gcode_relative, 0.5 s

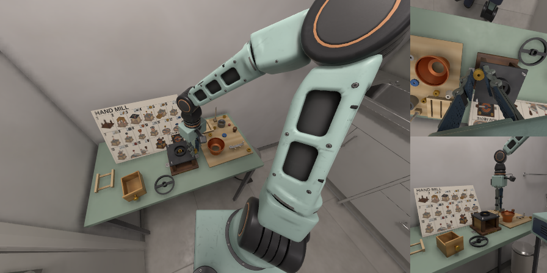R 365 184 150, 1 0 -100, -70 71 0, 23. Base. Camera -4 136 690, 64 0 -77, 0 -100 0

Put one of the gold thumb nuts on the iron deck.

G91 G1 X-6.0 Y10.0 Z-9.7 A0.2 B0.3 C6.9 S0.5
